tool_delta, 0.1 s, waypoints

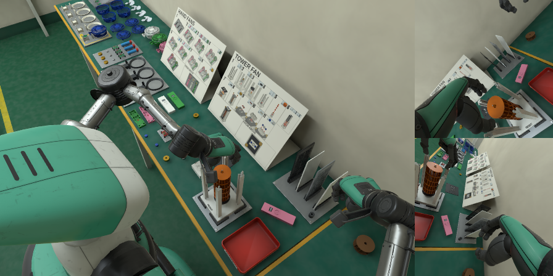R 321 690 313, 9 100 3, -11 -2 99, 25, tips 15 26 125, 24 66 126, 7 66 125, -10 40 66, -21 39 60. L 17 722 462, -4 99 11, -88 1 -47, 62, tips 15 -8 124, 24 -84 125, 6 -85 125, -10 -40 59, -22 -40 53. Base. Camera 985, -3 79 61, 100 4 0

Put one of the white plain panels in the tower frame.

R477551522497494477490t500505499i499497499m500498499r500500499l500500500 L436507473500500500504t500502500i500497500m500498500r500500505l500500503 B500501500
